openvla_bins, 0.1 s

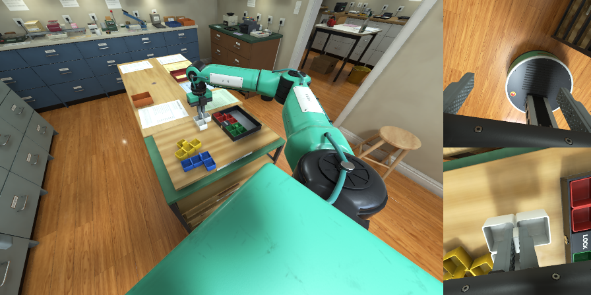R -103 -169 759, -1 67 75, 86 -37 34, 7. L -442 202 241, 0 66 75, 73 -51 45, 110. Camera 569, 0 -66 -75

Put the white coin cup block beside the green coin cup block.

134 126 125 128 139 140 0 128 128 128 128 128 128 255
